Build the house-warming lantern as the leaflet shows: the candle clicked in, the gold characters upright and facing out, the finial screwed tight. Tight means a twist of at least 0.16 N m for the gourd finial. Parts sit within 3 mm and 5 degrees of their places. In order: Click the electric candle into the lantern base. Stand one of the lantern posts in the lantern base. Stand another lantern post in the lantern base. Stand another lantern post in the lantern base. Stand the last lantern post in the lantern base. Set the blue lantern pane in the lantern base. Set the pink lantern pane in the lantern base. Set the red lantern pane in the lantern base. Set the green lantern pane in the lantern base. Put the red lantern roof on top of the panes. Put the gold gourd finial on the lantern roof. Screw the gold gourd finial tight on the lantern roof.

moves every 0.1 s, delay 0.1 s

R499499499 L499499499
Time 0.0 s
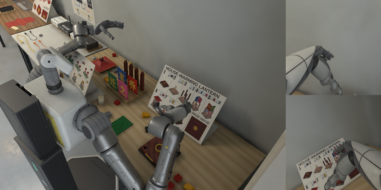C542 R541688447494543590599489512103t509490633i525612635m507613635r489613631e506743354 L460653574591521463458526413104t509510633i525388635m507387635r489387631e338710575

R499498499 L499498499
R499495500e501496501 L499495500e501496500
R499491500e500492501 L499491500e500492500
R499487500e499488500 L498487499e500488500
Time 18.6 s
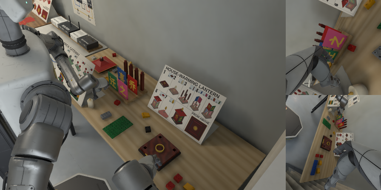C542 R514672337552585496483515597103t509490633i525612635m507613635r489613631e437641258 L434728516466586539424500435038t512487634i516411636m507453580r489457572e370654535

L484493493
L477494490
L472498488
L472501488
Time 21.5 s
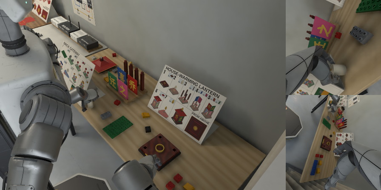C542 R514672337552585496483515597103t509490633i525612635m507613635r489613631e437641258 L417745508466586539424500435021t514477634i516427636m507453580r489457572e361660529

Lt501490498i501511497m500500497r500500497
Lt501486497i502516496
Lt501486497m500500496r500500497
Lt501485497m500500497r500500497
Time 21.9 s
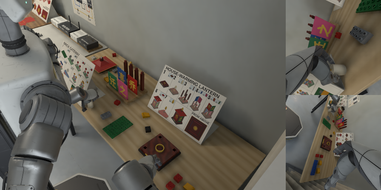C542 R514672337552585496483515597103t509490633i525612635m507613635r489613631e437641258 L417745508466586539424500435020t514477634i517428635m507453577r489457569e361660529

Lt501485497m500500497r500500497
Lt501485497m500500497r500500497
L499498499t501485497m500500497r500500497
L499490499t501485497m500500497r500499497
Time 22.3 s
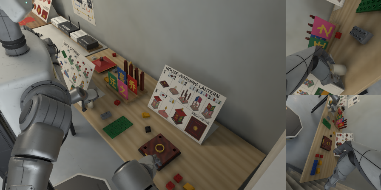C542 R514672337552585496483515597103t509490633i525612635m507613635r489613631e437641258 L417744508466586538424500435020t514477634i517428635m507452573r489457565e361660529

L501482500t501485497m500500497r500499497
L510479499500504500500t501485497m500500497
L522481497500509500500t501485497m500500497r500499498
L535485494501512500500t501485497m500499497e524498506
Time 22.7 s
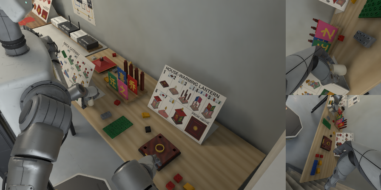C542 R513672337552585496483515597103t509490633i525612635m507613635r489613631e437641258 L421737508469586540420500439020t514477634i517428635m507452570r489455562e363658531

L544488492500514500500t501485497r500499499e532499506
L549491491500515500500t501485497r499498499e535500505
L550492489500516500500t501485497e535500503
L550493487500517499500t501485497e535499501
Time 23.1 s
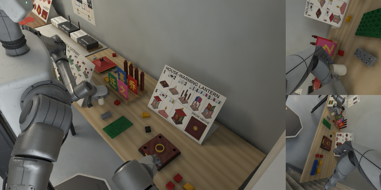C542 R514672338552585496483515597103t509490633i525612635m507613635r489613631e437641258 L439733505476586546411500455020t514477634i517428635m507451568r489454560e373658533

L550494485500517499500t501485497i502513497e535499500
L549494483499516499500t501485497e536499499
L549495481499516499500t501485497e537498498
L547495478499517499500t500486497e536498496
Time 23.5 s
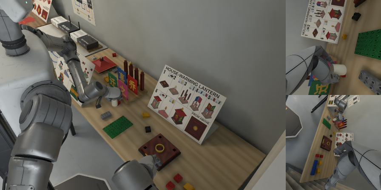C542 R514672337552585496483515597103t509490633i525612635m507613635r489613631e437641258 L464731497490586551402500480020t514476634i517428635m507451568r488453560e393658533

L546496475500517500500t500486497i501514496e536498494
L544496472500516500500t500486497e536499491
L543496470499516499500t501486497e536498490
L540497467499517499500t501486497e534498489
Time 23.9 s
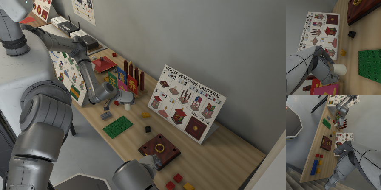C542 R514672337552585496483515597103t509490633i525612635m507613635r489613631e436641258 L482730487500585552400499501020t514476634i516428635m507451568r488453560e405657530

L538498465499517499500t500486497e534498487
L535498462499516499500t500486497e533499485
L533498460499516499500t500486497e533499484
L530498457499517500500t500486497e532498482
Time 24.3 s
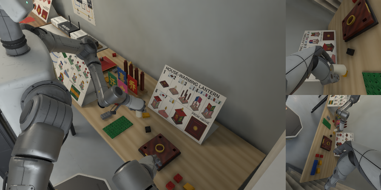C542 R514672337552585496483515597103t509490633i525612635m507613635r489613631e436641258 L500729470514585550404500528020t514476634i516428635m507452568r488453560e423657522

L528498456499517500500t500486497e531498481
L526498455499517500500t500486497e530498479
L524499453499516499500t500486497e530498477
L521499452499516499500t500486497
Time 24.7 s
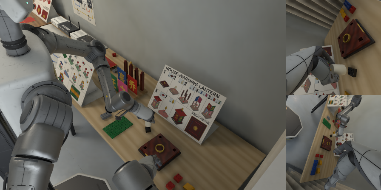C542 R514672337552585496483515597103t509490633i525612635m507613635r489613631e436641258 L513729451526585545413500550020t514476634i516428635m507452568r488453560e437656513

L519500453499516500500t500486497
L516500457499515500500t500486497
L513500461499513500500t500486497e521497478
L510500466499511500500t500486497e518496481
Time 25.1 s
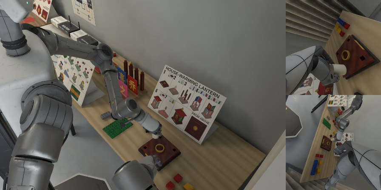C542 R514672337552585496483515597103t509490633i525612635m507613635r489613631e436641258 L521729432534586539426499567020t514476634i516428635m507452568r488453560e447655503

L509500472499509499500t500486497e514497483
L506501479499507499500t500486497e509499487
L504501486499506500500t499486497e506500491
L501500493t499486497e504500495
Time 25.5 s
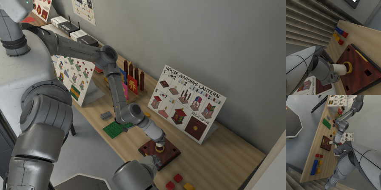C542 R514672337552585496483515597103t509490633i525612635m507613635r489613631e436641258 L524730422538586535433500574020t514476634i516428635m507452568r488453560e451655498

Lt499486497
Lt499485497
Lt499485497
Lt499486497
Lt499486497
Lt499485497
Lt499485497
Lt499485497
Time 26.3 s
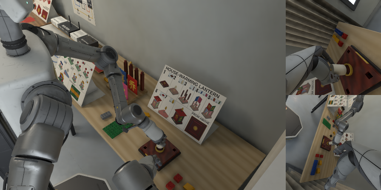C542 R514672337552585496483515597103t509490633i525612635m507613635r489613631e436641258 L525730421539586533434500576020t514476634i516428635m507452568r488453560e452654497

Lt499485497
Lt499485497
Lt499485497
Lt499485497
Lt499485497
L499502500t500475493i504524493m500500501r500501501
L499507500501500501500t502462486i506536485
L499509500501500502500t503459484i507539482
L499507500t503458483i507540481
L499505499t503458483r500499499
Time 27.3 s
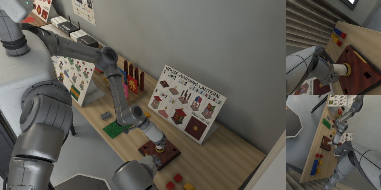C542 R514672337552585496483515597103t509490633i525612635m507613635r489613631e436641258 L525733421537586534434498575019t514475634i518428636m507451568r488454561e452656496

L499504500t503459483m500500499
L499503500t503459483i508541480
L498503500t503459483
L498502500t503459483
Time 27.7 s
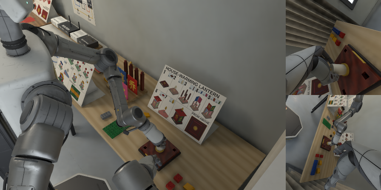C542 R514672337552585496483515597103t509490633i525612635m507613635r489613631e436641258 L525735421537586534434498576018t514475634i516428635m507452568r488453560e451657495

Lt503459483
Lt503459483
Lt503459483
Lt503459483
L499501501t503459483
L499504501t503459483
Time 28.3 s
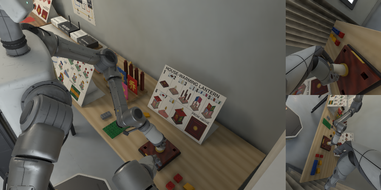C542 R514672337552585496483515597103t509490633i525612635m507613635r489613631e436641258 L525736421537586534435498576018t514474634i516428635m507452568r488453560e451658495

L499506500t503459483
L498506500t502459483
L499508501t502459483
L499508501t502459483
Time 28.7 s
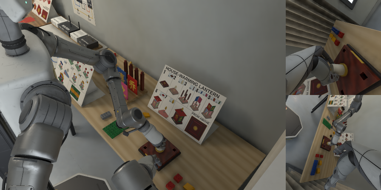C542 R513672337552585496483515597103t509490633i525612635m507613635r489613631e436641258 L525737421538586534435499576019t514475634i516428635m507452567r488453560e451658494

L499508501t505459484
Lt505459484
L498505501t505458484
L498502501t505458484
L498499501t505459484
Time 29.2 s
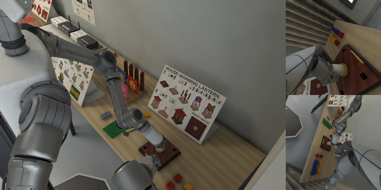C542 R514672337552585496483515597103t509490633i525612635m507613635r489613631e437641258 L525737421538586534434499575019t514475634i516429635m507452567r488453560e451659494

L498497501t505459484
L498496501t505459484
Lt505459484
L498496500t505459484
